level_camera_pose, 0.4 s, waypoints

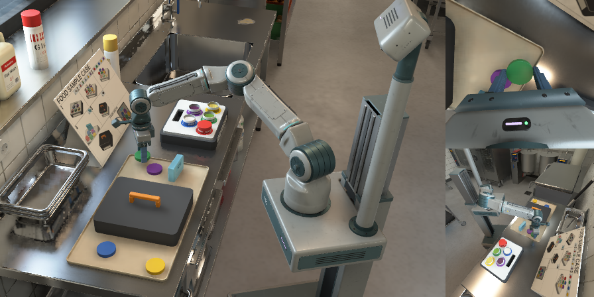R -245 1170 1572, -1 100 1, -31 -1 95, 56. Base. Camera 1217, 2 58 81, 100 -4 0
R439792643499600501469499595056 B500500500

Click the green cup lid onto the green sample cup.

R464783669499600500469499595046
